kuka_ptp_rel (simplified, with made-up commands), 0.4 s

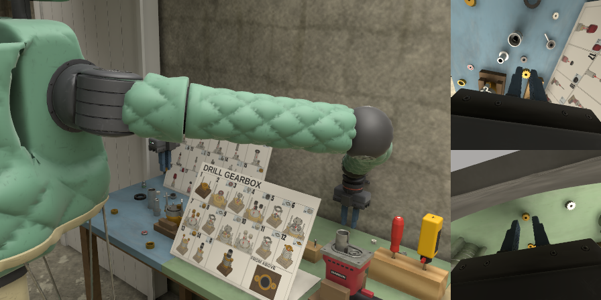R joints 81 54 -109 77 90 -63 31, 841 -514 44, 0 0 -100, -13 -99 0, 25. L joints 75 44 -93 118 -107 83 -22, 644 121 162, 0 0 -100, 99 -13 0, 15. Torso joints 745. Base. Camera -545 -954 762, 78 53 -32, 57 -82 1

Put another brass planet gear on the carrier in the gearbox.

L: PTP_REL {A1 -1.44, A2 -6.57, A3 0.85, A4 4.86, A5 -1.70, A6 3.95, A7 25.62}
L: GRIP(0.0)
